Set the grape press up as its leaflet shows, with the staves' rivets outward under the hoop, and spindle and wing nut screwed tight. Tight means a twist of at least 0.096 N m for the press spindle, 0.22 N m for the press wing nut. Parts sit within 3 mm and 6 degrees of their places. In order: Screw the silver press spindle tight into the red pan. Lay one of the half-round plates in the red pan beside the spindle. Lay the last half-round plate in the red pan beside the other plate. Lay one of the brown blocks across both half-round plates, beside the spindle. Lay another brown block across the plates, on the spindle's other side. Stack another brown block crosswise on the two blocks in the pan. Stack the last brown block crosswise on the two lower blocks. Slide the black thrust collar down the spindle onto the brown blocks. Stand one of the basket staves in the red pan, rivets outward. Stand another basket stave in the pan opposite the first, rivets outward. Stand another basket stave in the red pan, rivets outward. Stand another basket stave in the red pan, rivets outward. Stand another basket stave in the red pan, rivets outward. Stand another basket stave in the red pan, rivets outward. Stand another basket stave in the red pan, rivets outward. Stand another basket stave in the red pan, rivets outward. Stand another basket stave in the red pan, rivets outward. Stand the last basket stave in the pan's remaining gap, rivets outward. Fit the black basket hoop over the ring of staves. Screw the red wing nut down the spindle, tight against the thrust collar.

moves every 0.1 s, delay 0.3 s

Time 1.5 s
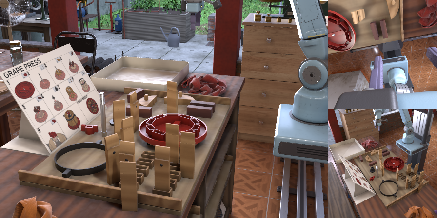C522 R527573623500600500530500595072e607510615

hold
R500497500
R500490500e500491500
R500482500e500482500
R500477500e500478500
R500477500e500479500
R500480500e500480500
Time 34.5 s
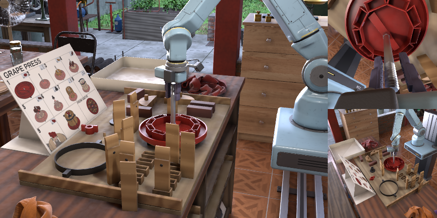C522 R509616555500600500420500560028e566510574

R499500505500447500500
R498500504500447501500
R497500504500448501500
R496500503500448500500
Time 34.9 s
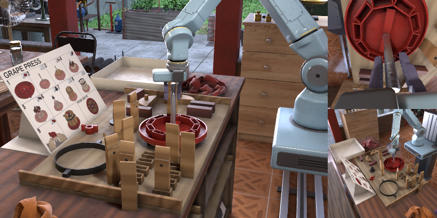C522 R510617557499600500400499492028e567513583

R496500502500448500500e496514520
R496500501500451500500e495521528
R497500500500470500500e496519524
R499501499500491500472e497510512
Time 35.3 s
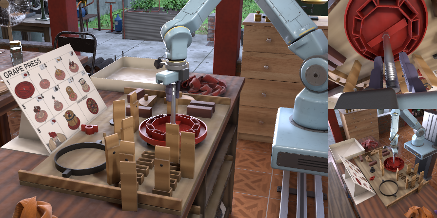C522 R509617559500600500445500417028e566517591

R500500498
hold
hold
hold
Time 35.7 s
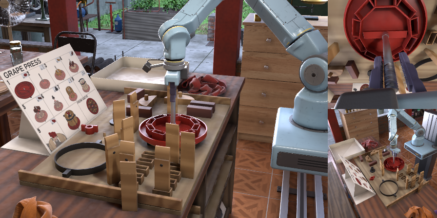C522 R508617559500600500488500401028e564524600

hold
hold
hold
R502501500500521500500e503485481
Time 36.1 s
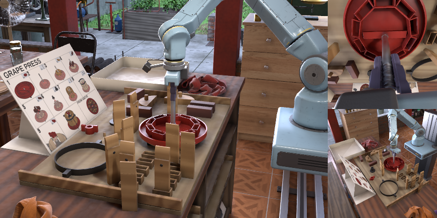C522 R507617559500600500488500401015e564524599

R503501500499543500500e505478470
R503501499499552500500
R503501499499553500500
R502501498499554500500
R502501498499554500500
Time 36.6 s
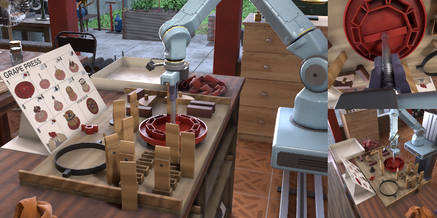C522 R508617559500600500467500406015e565519593

R501501498499555500500
R501501498499554500500
R500501498500554500500
R500501499500557500500
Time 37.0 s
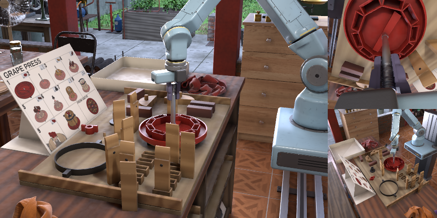C522 R509617557500600500405500468015e566514584

R499501499500557500500e499495484
R499501500500557499500
R498501500500557499500
R498501501500557499500
